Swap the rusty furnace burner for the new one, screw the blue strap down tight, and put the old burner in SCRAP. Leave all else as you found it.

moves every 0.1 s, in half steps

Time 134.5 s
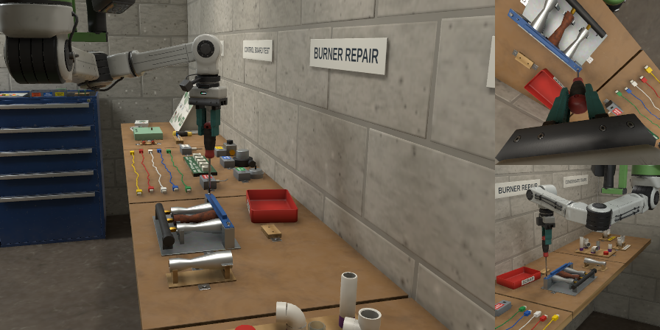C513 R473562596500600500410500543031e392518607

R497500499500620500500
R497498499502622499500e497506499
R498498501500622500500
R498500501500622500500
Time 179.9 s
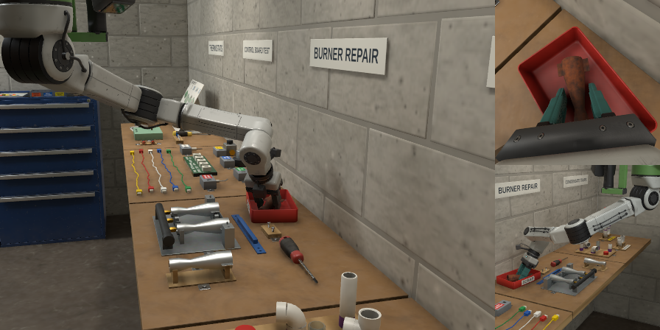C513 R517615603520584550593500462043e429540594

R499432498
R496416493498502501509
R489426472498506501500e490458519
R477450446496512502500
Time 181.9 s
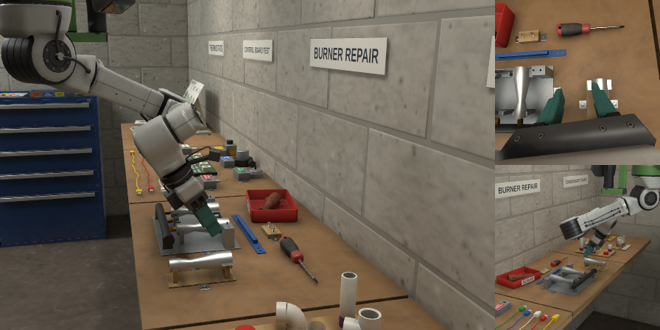C513 R479597506548586518534500406052e449543579

R471498427501518497500e577476433
R483500452501512497500e561468448
R492500477e531482474
Re510494492
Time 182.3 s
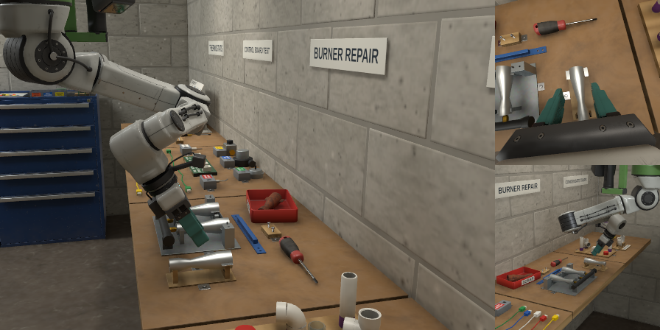C513 R475597494552585513525500403052e462538568

hold
hold
hold
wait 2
R504516503
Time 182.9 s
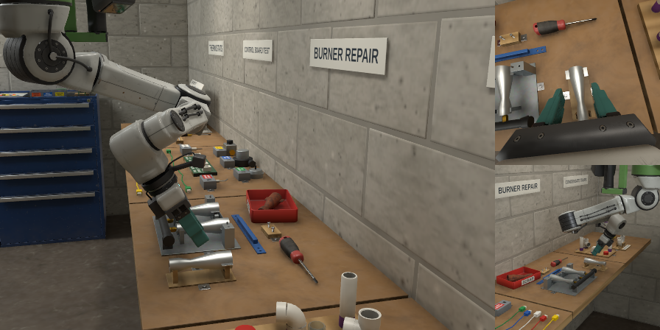C513 R475597494552585513525500403052e462538568

R506536503
R506556503
R505564502500502500500
R503558501
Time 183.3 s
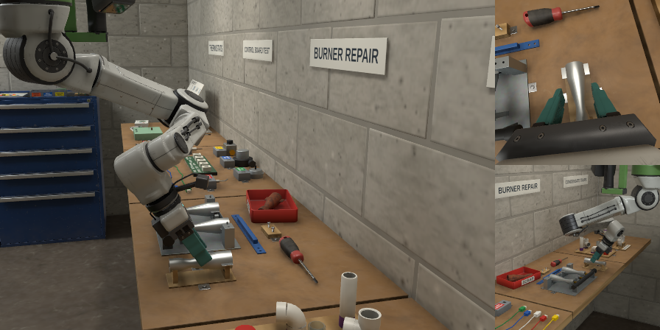C513 R477609495552585513524500403052e460541568

R500542500
R500522500
hold
hold
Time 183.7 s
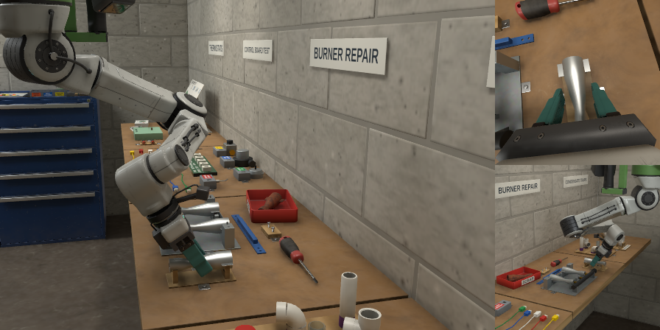C513 R477613495552585513524500403052e459544568

R500498500498500501460
R500500500498500501460
R500500500500500500460
hold
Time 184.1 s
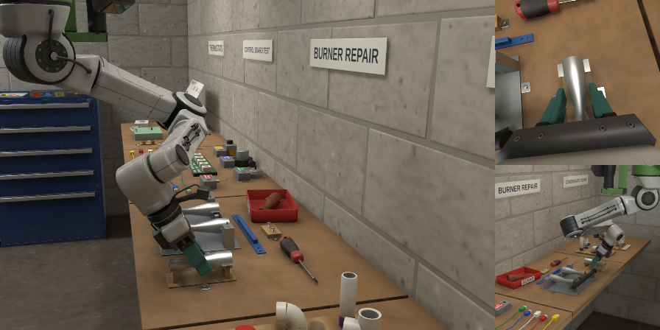C513 R477613495551585513524500403041e459543568

R497498499500500500460
R497498499500500500464
R500500500
hold
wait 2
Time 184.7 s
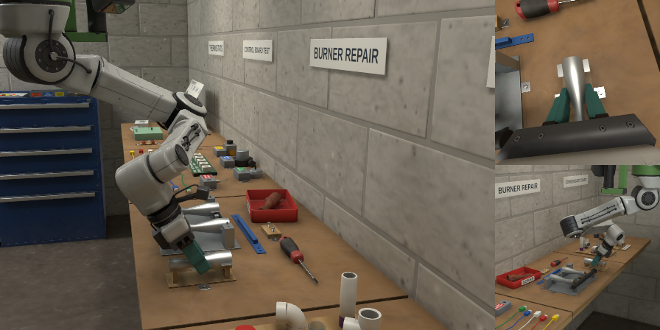C513 R476613495551585513524500403031e459544568

Re490512503
Re477526508
Re467536511
R500496500e471530509
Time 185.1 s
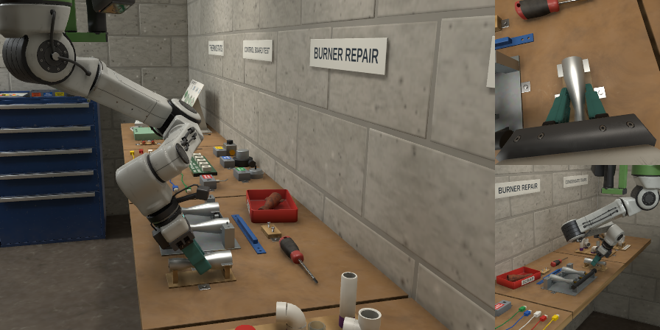C513 R476613495551585513524500403031e455548569

R500484500e493504504
R500466500e510484501
R500440504
R498424513
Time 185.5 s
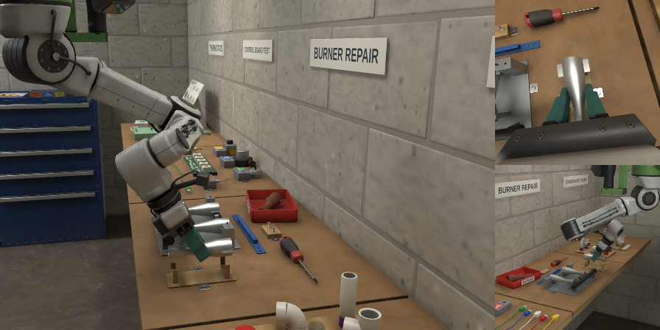C513 R477604496551585512524500403031e455546571

R496434539
R495458569501500497500
R492480598
R489494618503500496500
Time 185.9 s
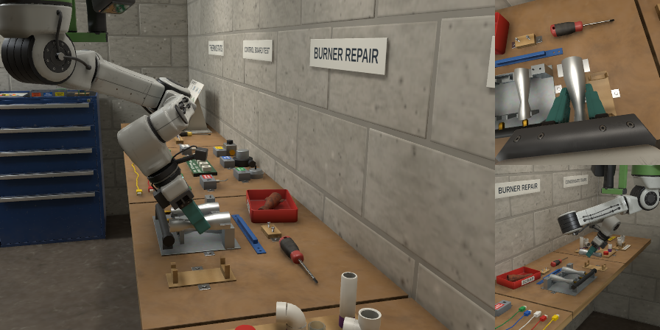C513 R475597512553584513524500403031e448535584

R490498627
R490498627501500497500e363420591
R489498625500500496500e329452575
R488498623e304484555
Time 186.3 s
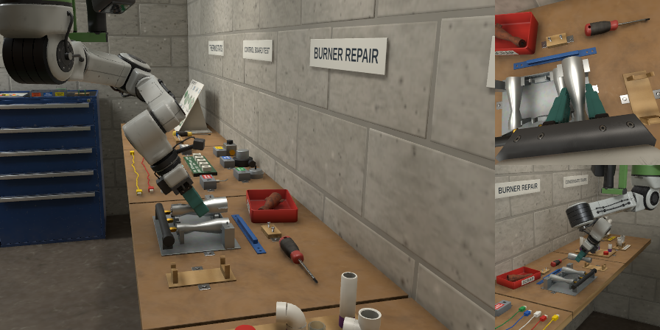C513 R473596536554583513524500403031e419520603

R488498620501500497500e300504530
R490500615502500495500e324504508
R492518593e384498497
R494536565
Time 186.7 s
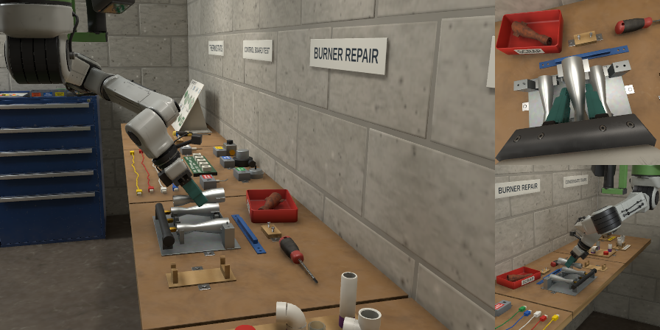C513 R471598559557581514524500403031e384520607

R498542533
R499538510
R500524500
hold
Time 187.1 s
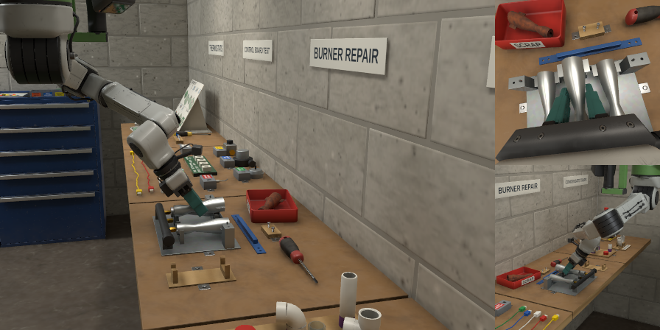C513 R471606563557581514524500403031e381523606

hold
hold
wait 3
R500512500501500497500
R502524499
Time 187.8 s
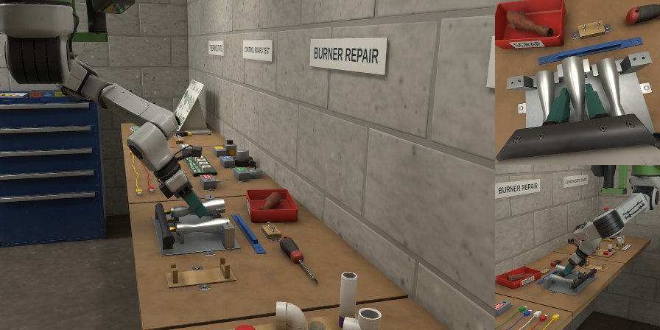C513 R471608563557581514524500403031e381524606

R502530499
R500526500
R497518499499500503500e498514496
R495510498498500505500e502504499
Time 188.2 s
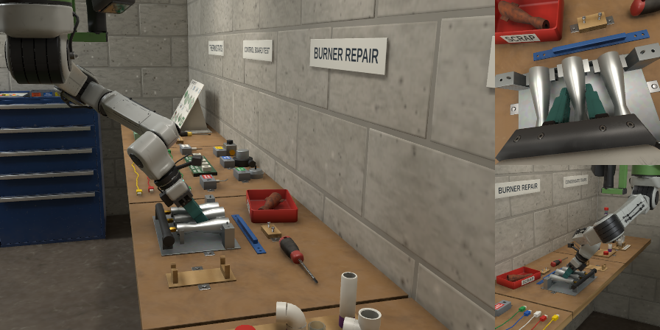C513 R471612563557581514524500403031e381528605

R495506498498500508500e513494502
R497506499498500508500
R500502500498500505500
hold
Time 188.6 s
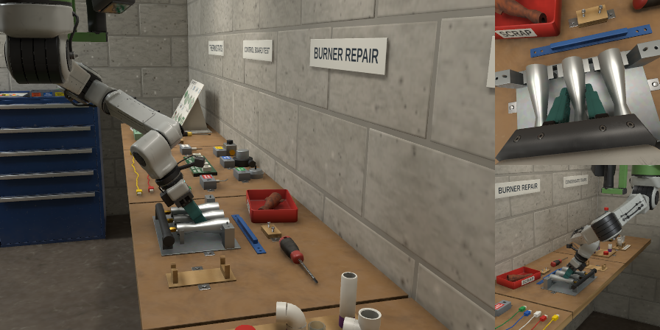C513 R470613563553584513524500403031e384527605

R500500500
hold
R500500500500500500514
hold
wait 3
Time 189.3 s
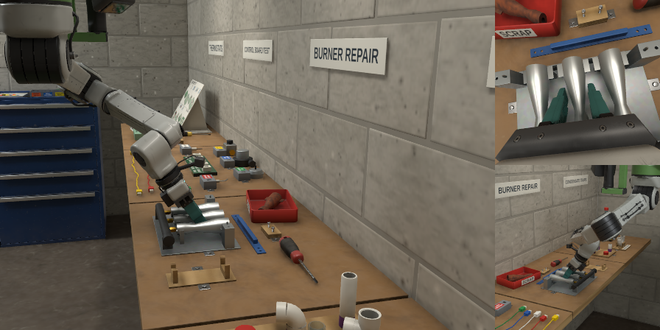C513 R470614563553584513524500403044e384526605

hold
hold
hold
R500484500
R500464500
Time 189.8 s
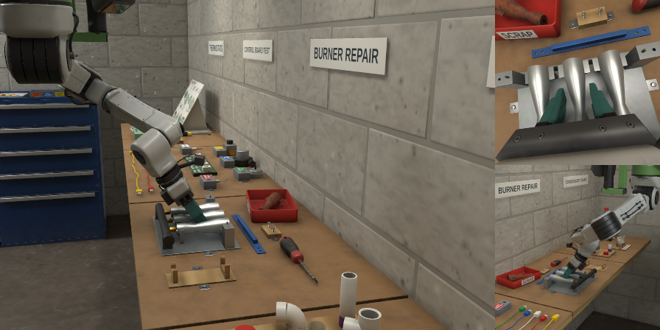C513 R470611563553584513524500403045e384526606

R502436499499496503500e505458509
R507420501496488505487e495476503
R519434501493472508500e513504502
R529460502491456512500e546532497
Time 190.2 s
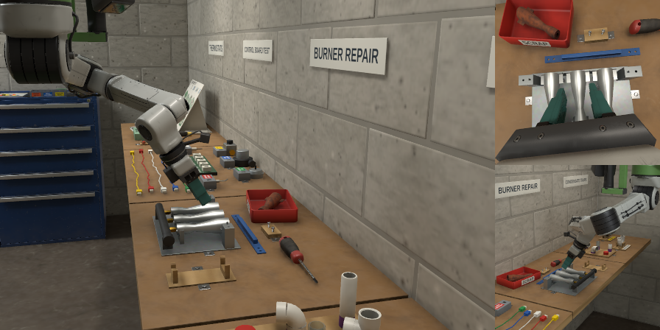C513 R473597563547587517537498407039e385521607

R539486501489442513500e579546493
R542500502489434513500e593552486
R544506501493430513500
R544506501497428511500
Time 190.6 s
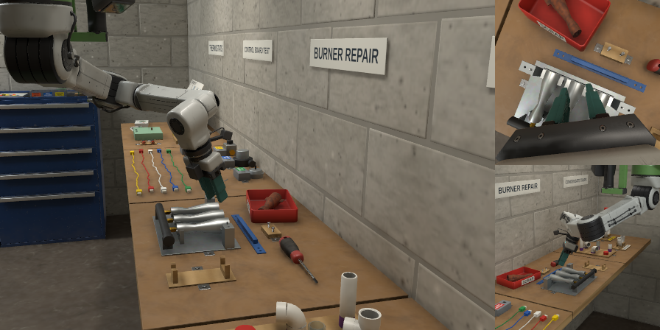C513 R482597564527592529577498436032e403531604

R544506501501428506500
R542504502505430504500
R542504502509430504500e604500466
R542504502513430502500e612464468
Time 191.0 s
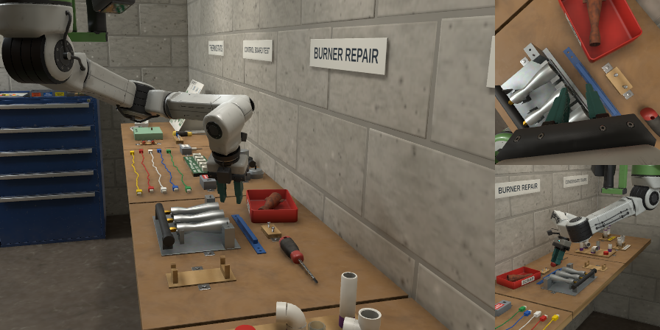C513 R491599564505591541598502483032e424537597

R542502502515434499500e609448465
R538500502517442498500e596446463
R528500501514456497500e570452470
R519500501510472497500e547468477
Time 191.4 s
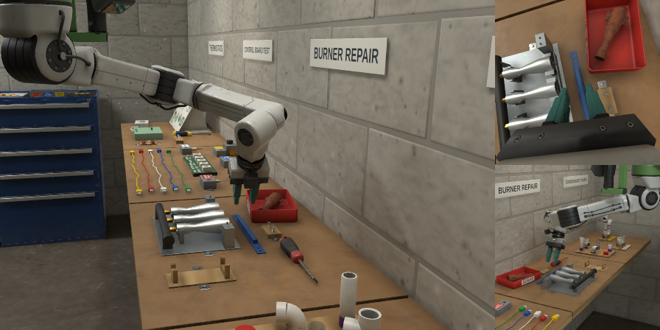C513 R498599564489586549598500521032e444527589

R507500501504486498500e523484487
hold
R500498500
hold
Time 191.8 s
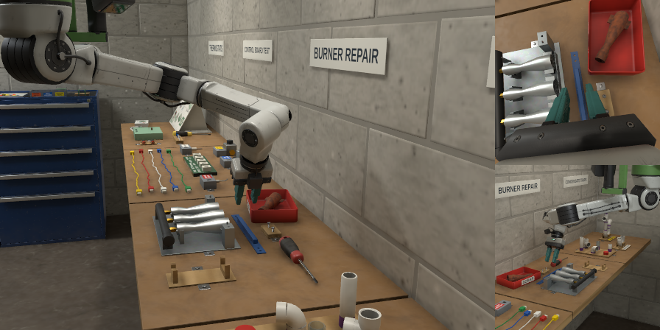C513 R499599564488586550597500525032e447524588

hold
hold
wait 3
R499518498
R500538496
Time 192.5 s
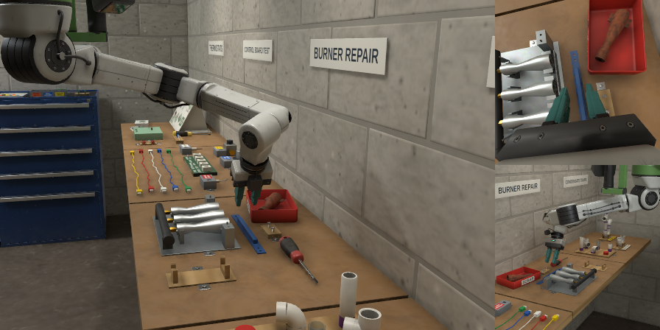C513 R499601564488586549597500524032e447525588

R501562493503502501500
R502574492
R502566495500500500500
R501546497
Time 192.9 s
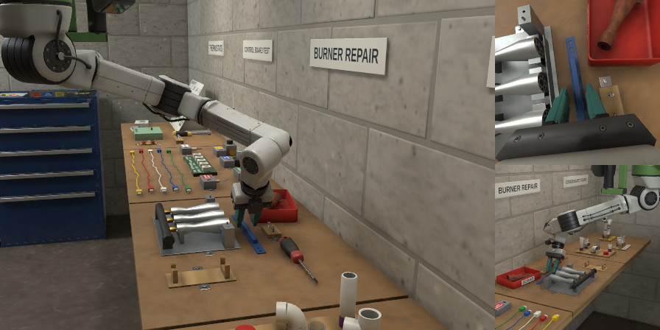C513 R499614563487585550597500524032e448533584

R500522500
hold
R498500501
R500500500500500500468
hold
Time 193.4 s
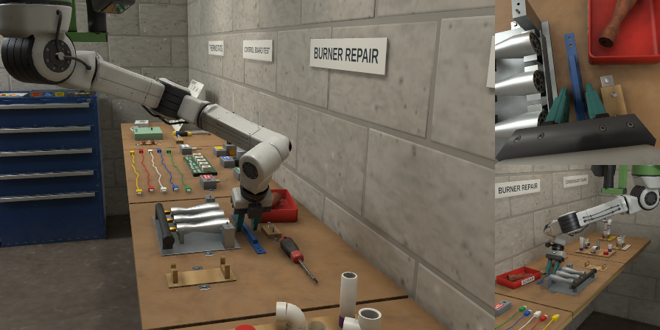C513 R499617563488586550597500524032e448535583

hold
hold
hold
hold
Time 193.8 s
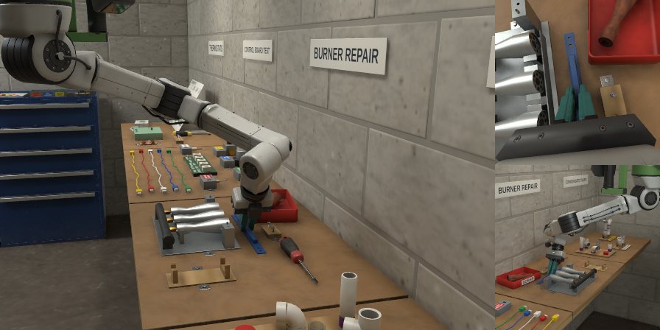C513 R499617563488586550597500524012e448535583

hold
hold
R500484500
R500466500
R500438500e501462513
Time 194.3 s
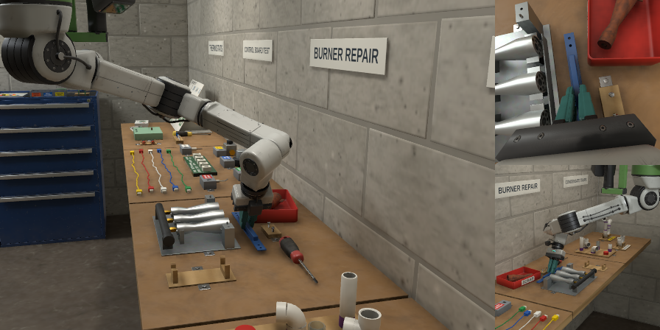C513 R499614563488586550597500524011e448534584

R497418499e501446518
R489414501e502430520
R476426506e494432522
R450452516e473442531
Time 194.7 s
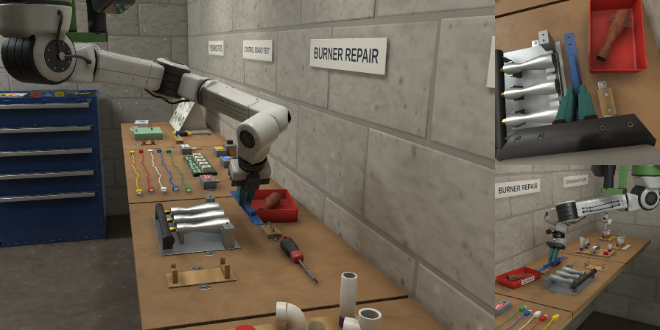C513 R497597564488586550597500524011e448520588

R424478523e451460540
R421500523e442494539
R434512518501500502500e447518529
R461522512
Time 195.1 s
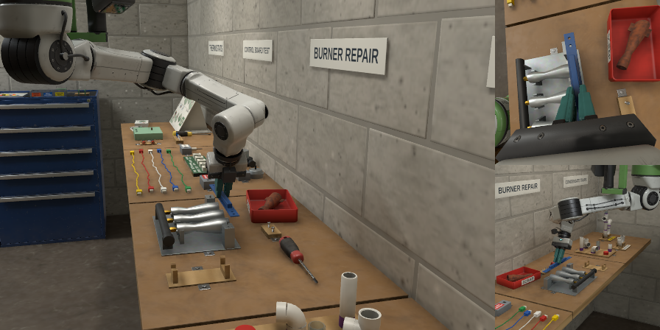C513 R482596568488586550597500524011e437518596

R484528504
R497520499
R500506500
hold
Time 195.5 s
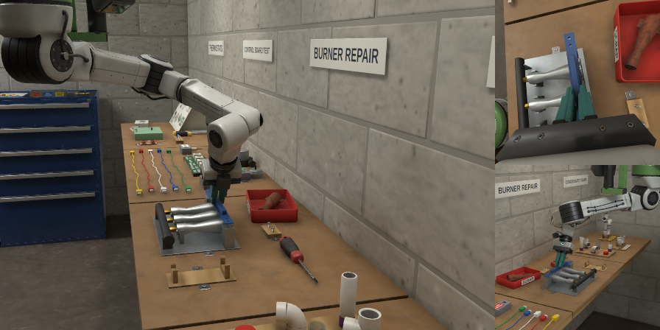C513 R480600569487585551597500524011e435520596

R500498500
hold
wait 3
R500506500
R500512500
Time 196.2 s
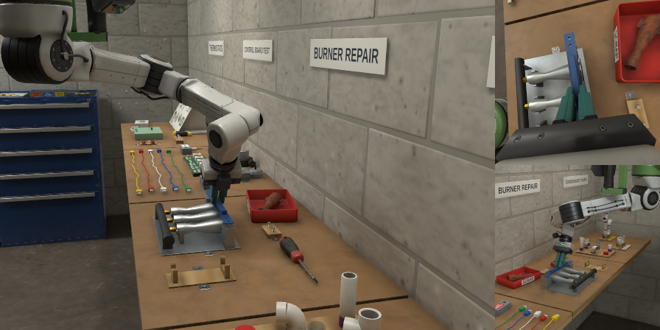C513 R480601569487585551597500524011e435521596

R499514498
R500512500
R500506500
hold
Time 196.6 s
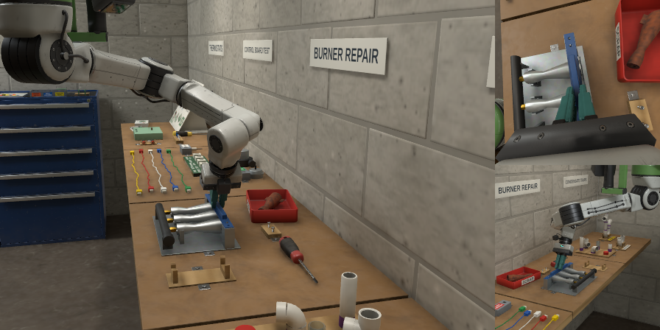C513 R480603569487585551597500524011e436522596

hold
R500500500500500500517
hold
hold
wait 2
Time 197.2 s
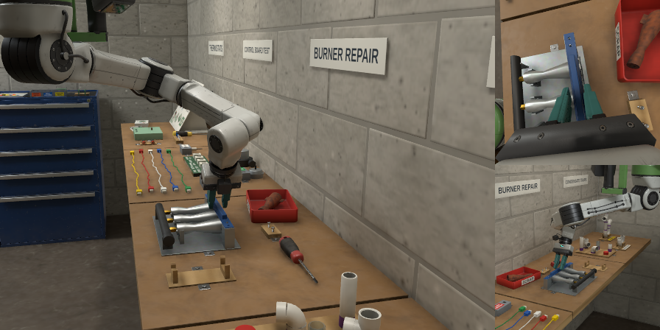C513 R480603569487585550597500524028e436522596

hold
hold
hold
R504484498497500499500
R514470497492500498495
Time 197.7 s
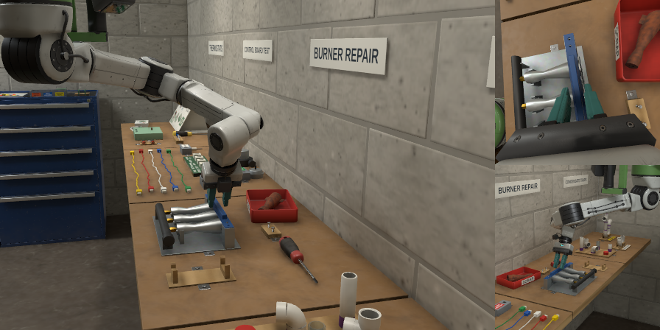C513 R481601569488586549597500524028e435522596

R545468494481500494500
R578476489467502493500
R607486483453502489500
R621494479445502487500e509526491
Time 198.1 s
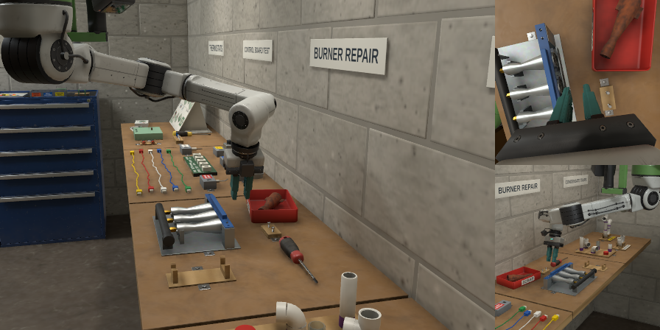C513 R495597566492595529597501523023e435522596

R610500481451504486500
R586510487462504489500
R552540490477502492500
R525566495489500497500
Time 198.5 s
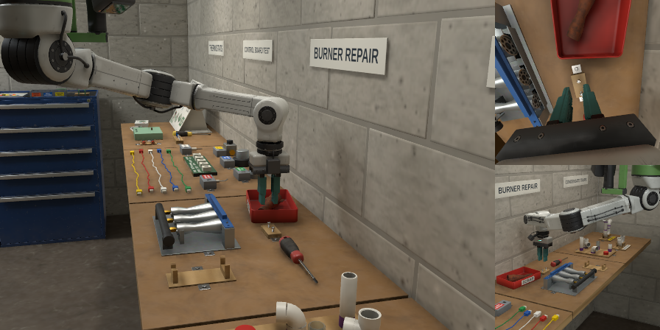C513 R514602563499600501598500521023e438529593

R508568498496500497500
R502550499
R499526498
hold
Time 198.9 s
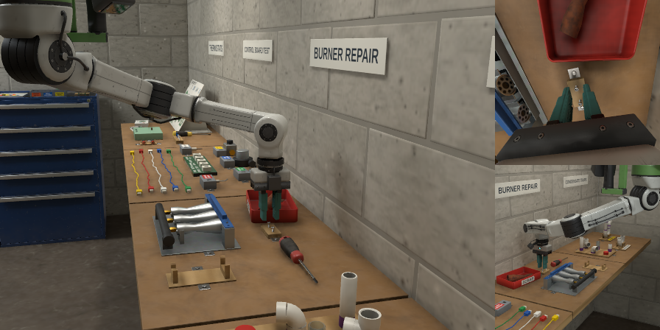C513 R515611563500600500598500521023e438536590

hold
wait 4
R497508499
R497514499
R497518499
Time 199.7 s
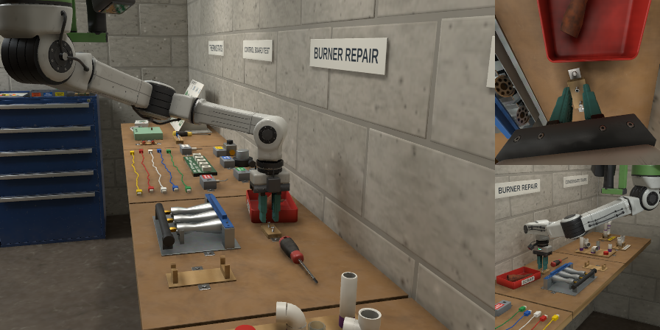C513 R514613563500600500598500521023e438537590

R498516501
hold
R500502500
hold
R500500500500500500477
hold
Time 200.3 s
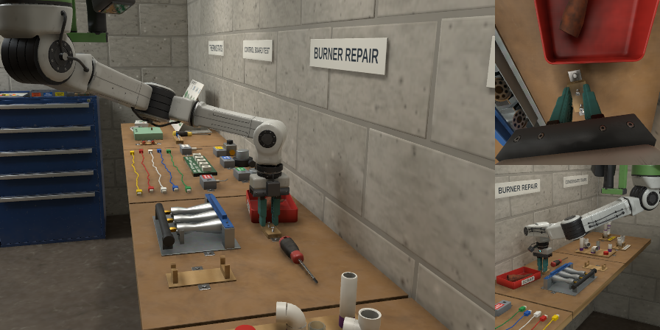C513 R514615563500600500598500521023e438538590

hold
hold
hold
hold
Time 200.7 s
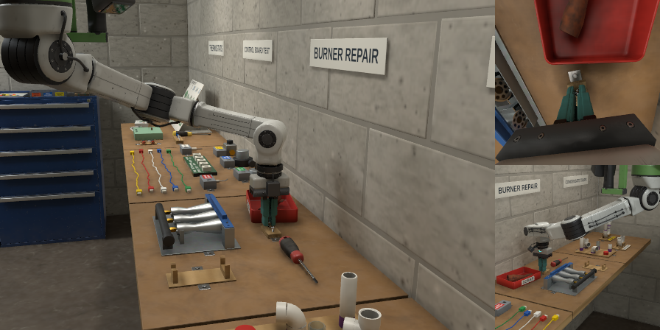C513 R514615563500600500598500521008e438538590

hold
hold
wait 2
R499486498e502488504
R499470498e504478507
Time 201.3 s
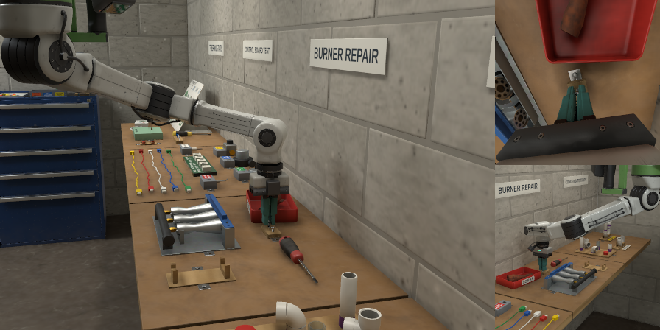C513 R514613563500600500598500521008e438537590

R500450500
R497436504
R484426513
R468426524
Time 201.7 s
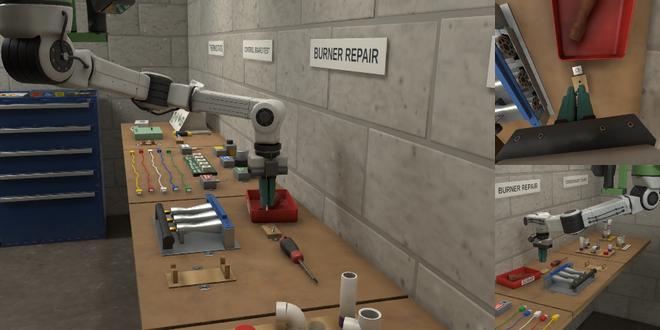C513 R512600565501600500598499521008e436531593

R444448547e443466538
R423474563
R409490575
R405498577
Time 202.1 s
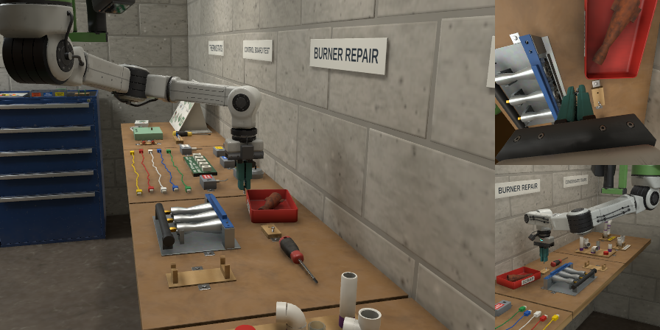C513 R498594576501600500598499522008e419526602

R405500580
R407500576e399490519
R417500566
R436500553
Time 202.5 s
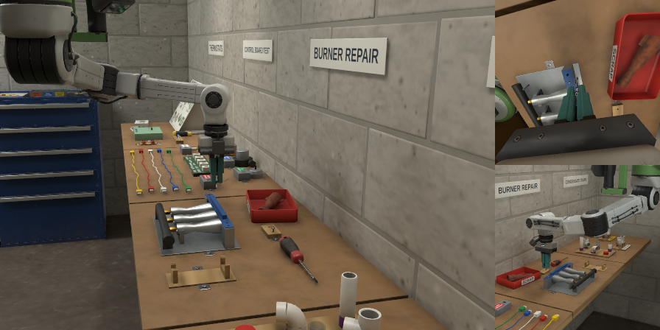C513 R477594594501600500598499521008e398525606

R459508534
R479516516
R493514504
hold
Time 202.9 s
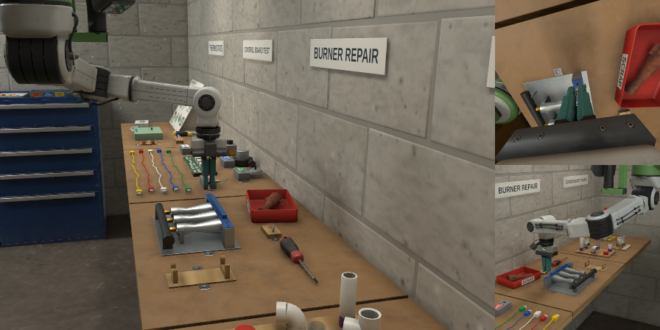C513 R473597597500600500598500521008e391526606

hold
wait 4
R500510500
R500522500
R502526499
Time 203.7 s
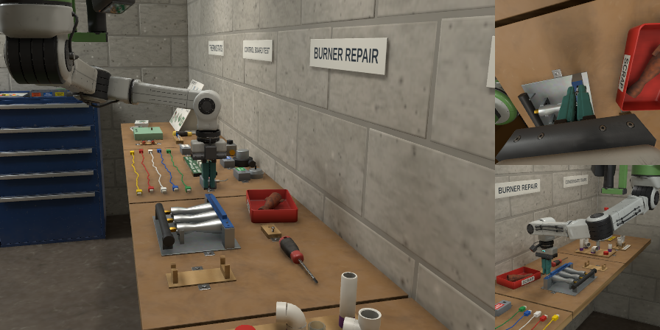C513 R473600597500600500598500521008e392528606

R501520497
R499510498
hold
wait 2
R500502500
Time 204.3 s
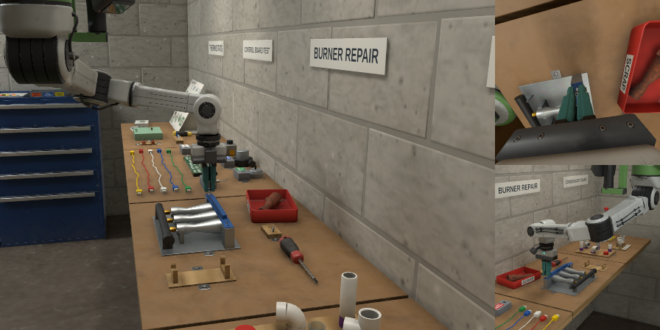C513 R473602597500600500598500521008e392529605

R500504500
R500504500
hold
hold
hold
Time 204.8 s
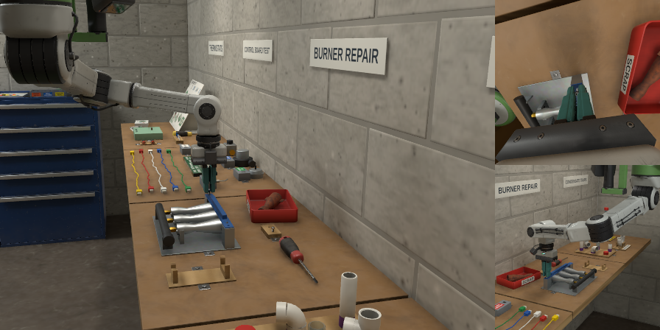C513 R473603597500600500598500521008e392530605

R500508500
R500516500
R500512500
hold
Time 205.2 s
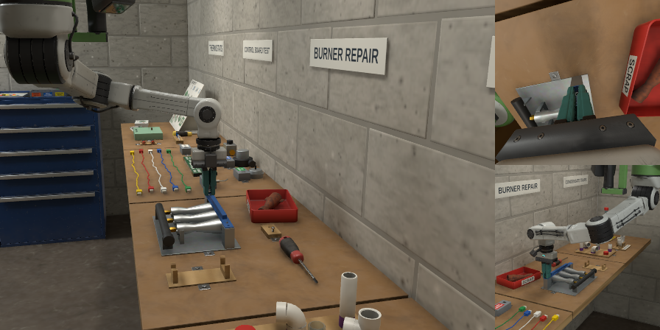C513 R473605597500600500598500521008e392531605

hold
R500498500500500500515
hold
hold
hold
